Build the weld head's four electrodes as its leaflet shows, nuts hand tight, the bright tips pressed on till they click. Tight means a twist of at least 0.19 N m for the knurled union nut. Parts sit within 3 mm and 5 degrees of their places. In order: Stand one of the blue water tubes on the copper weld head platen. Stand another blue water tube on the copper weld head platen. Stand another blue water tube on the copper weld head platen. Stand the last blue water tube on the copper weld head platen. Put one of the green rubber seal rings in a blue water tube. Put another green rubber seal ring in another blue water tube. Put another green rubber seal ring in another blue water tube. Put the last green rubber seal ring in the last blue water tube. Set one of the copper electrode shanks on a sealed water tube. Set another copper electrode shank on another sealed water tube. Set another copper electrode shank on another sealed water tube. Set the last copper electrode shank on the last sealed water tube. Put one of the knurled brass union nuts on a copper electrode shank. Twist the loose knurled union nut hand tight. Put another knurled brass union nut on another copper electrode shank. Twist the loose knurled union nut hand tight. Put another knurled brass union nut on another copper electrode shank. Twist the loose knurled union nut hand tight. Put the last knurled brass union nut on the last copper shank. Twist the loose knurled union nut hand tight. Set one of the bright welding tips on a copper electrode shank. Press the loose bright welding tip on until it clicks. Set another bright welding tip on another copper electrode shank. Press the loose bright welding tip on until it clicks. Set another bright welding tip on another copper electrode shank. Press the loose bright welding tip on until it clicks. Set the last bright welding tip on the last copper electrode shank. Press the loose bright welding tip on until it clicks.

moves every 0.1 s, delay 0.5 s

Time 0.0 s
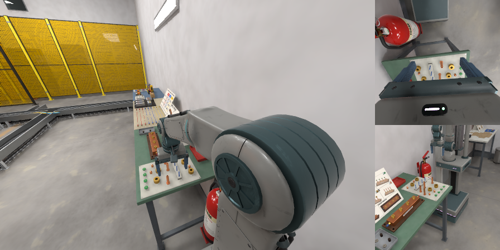C529 R487616352500600500405500468110e525528278 E481529

hold
E507502
E526506
E555512
E587518
E616525
E639530
E655534
E663535
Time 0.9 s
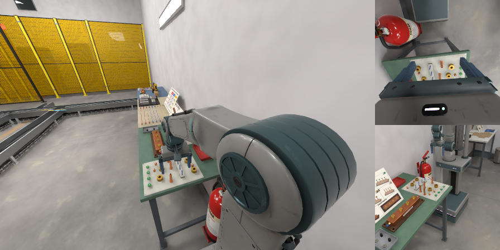C530 R494615353500600500404500474110e528528277 E484530

E662535
E652533
E635529
E610524
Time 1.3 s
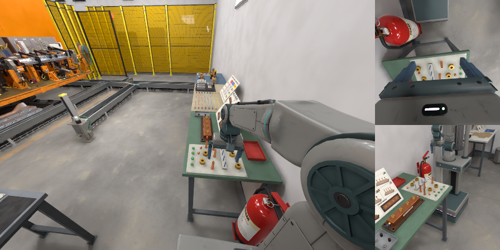C536 R553613343500600500403500522110e547525260 E513536

E579517
hold
hold
hold
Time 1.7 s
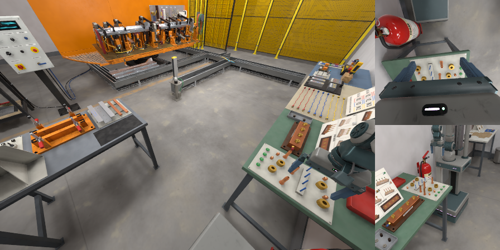C544 R613611288500600500438500579110e556523227 E552544

hold
hold
hold
hold
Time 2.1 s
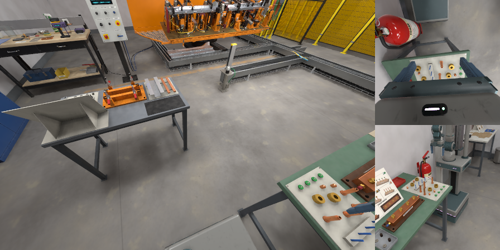C549 R625609249500600500468500595110e552521211 E571549

E498500
E484500
E457501
E424501
E392501
E367502
E351502
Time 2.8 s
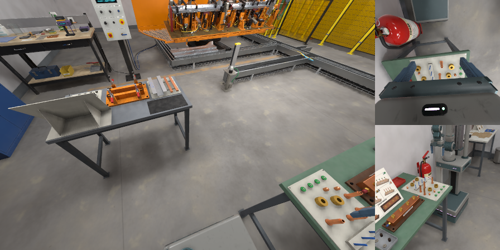C549 R625609248500600500468500595110e551521211 E571549

E346502
E352502
E369501
E395501
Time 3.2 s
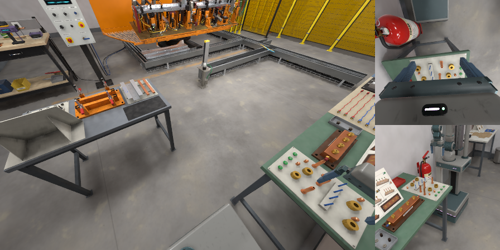C549 R617609279500600500445500584110e556521224 E556549

E430501
hold
hold
hold
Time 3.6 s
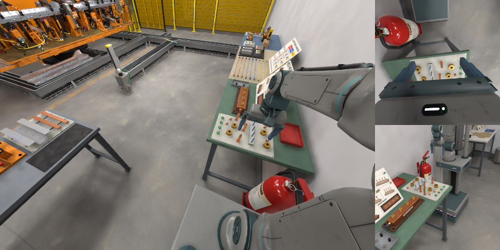C549 R567609338500600500406500535110e551521257 E520549

hold
hold
hold
hold
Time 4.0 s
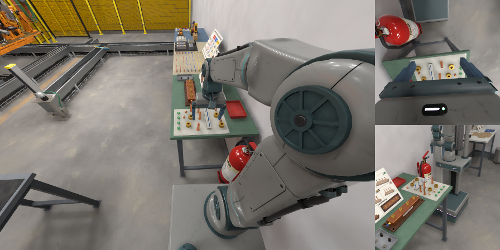C550 R525609354500600500400500498110e539521272 E499550

B500500502
B501500506
B502500513
B503500521
B504500529
B505500535
R499500500 B506500541
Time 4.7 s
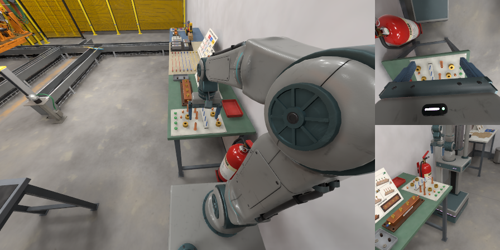C550 R523609354500600500400500496110e538521273 E498550

B507500547
B508500553
B509500559
B509501564
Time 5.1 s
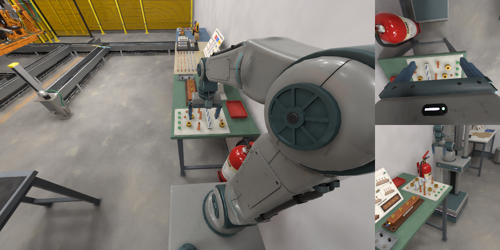C550 R523609354500600500400500496110e538521273 E498550

B510501568
B510501572
B511501576
B512501580
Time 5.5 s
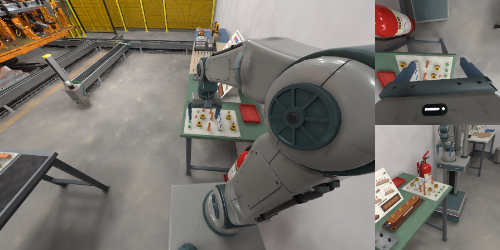C550 R522609354500600500400500496110e538521273 E498550

R499500500 B512501582
B512501584
B513501586
B513501587
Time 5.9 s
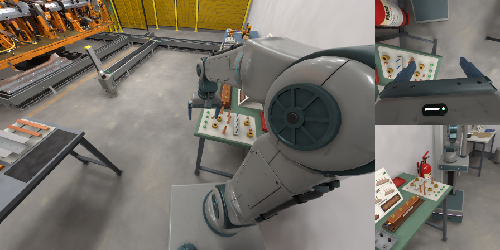C550 R522609354500600500400500496110e538521273 E498550

B513501587
B512501587
B512501586
B512501584
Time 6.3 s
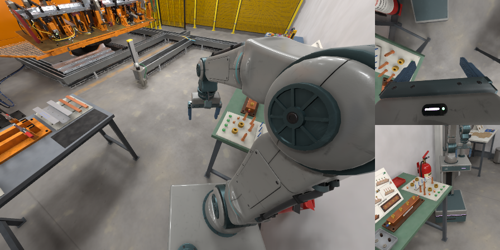C550 R522609354500600500400500497110e537521274 E498550

B512501582
B512501580
B512501577
B511501573
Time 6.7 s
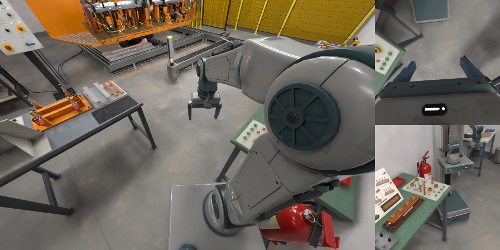C550 R522609354500600500400500496110e538521273 E498550

B510501568
B509501563
B508501558
R501500500 B508501553
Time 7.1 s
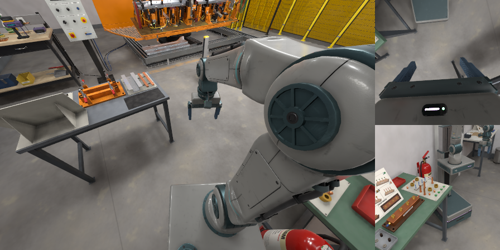C550 R522609354500600500400500496110e538521273 E498550

B507501547
B506501541
B505501535
B504501528
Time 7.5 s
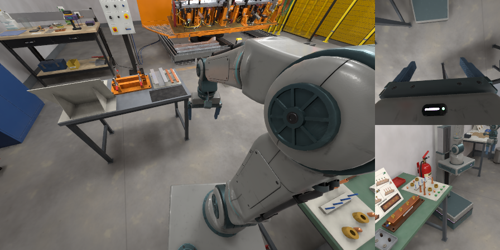C550 R522609354500600500400500496110e538521273 E498550

B503501521
R501500500 B502501514
B501501507
B502501501
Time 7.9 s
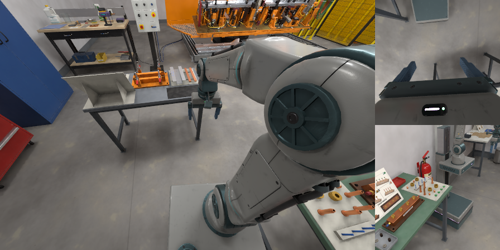C550 R522609354500600500400500496110e538521273 E498550

B506501495
B511500489
B517500481
B524500474
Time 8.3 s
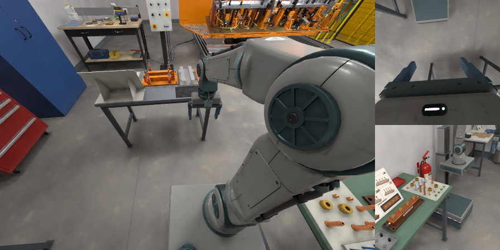C550 R523609354500600500400500496110e538521273 E498550

R501500501 B530500469
B535499463
B540498457
B545498453
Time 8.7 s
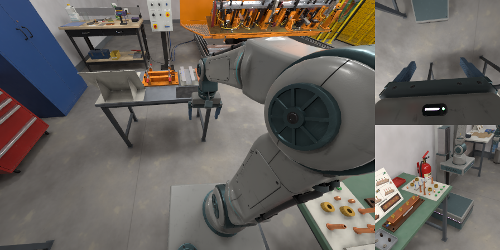C550 R523609354500600500400500496110e538521273 E498550

B549497451
B554497447
R501500500 B558496443
B562496442
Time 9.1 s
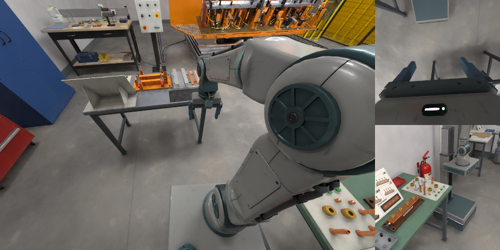C550 R523609354500600500400500496110e538521273 E498550

B565495439
B568495438
B570495436
B572495436
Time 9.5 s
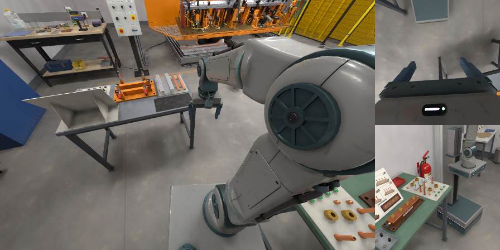C550 R523609354500600501400500497110e538521273 E498550

B574494434
B575494434
B576495435
B575495436
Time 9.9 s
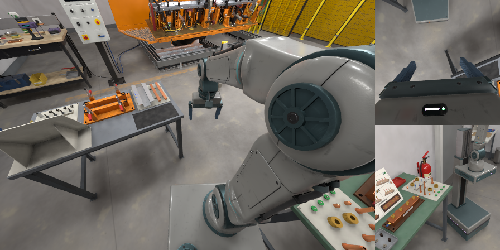C550 R523609354500600500400500497110e538521273 E498550

B575495434
B574494434
B573495436
B571495439
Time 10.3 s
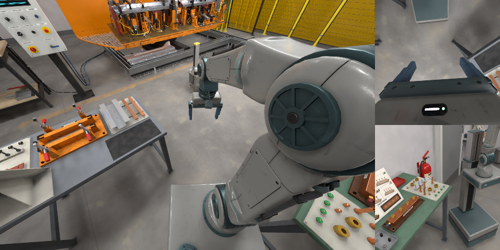C550 R523609354500600500400500497110e538521273 E498550

B568495442
B566495442
B563496446
B559496450
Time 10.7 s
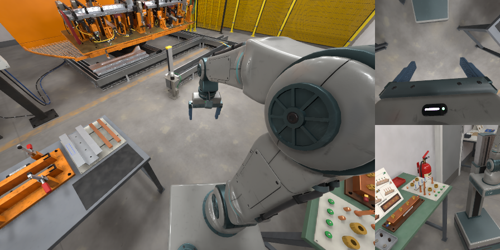C550 R523609354500600500400500497110e539521277 E498550

B555497453
B551497457
B547498462
B542498465
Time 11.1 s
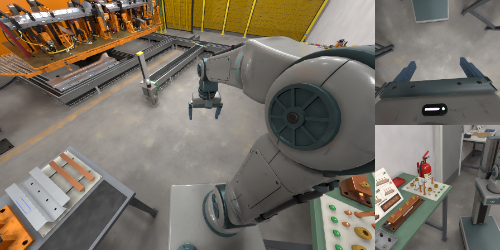C550 R523609354500600500400500497110e538521273 E498550

B536498470
B531499475
B526499483
R499500499 B520499488
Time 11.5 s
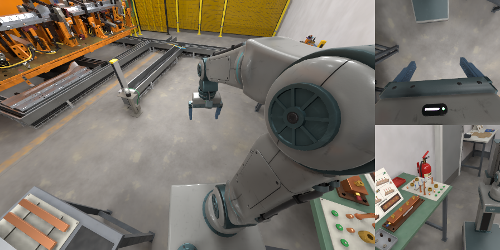C550 R523609354500600500400500496110e538521273 E498550

B514499491
B508499495
B503499497
B500499495
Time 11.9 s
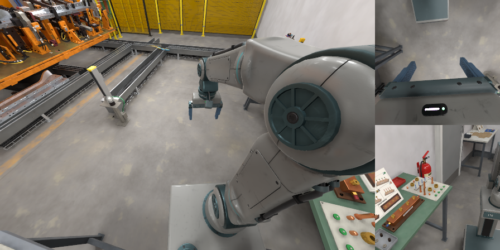C550 R523609354500600500400500496110e538521273 E498550

B501499489
B502499481
B503499475
B504499470
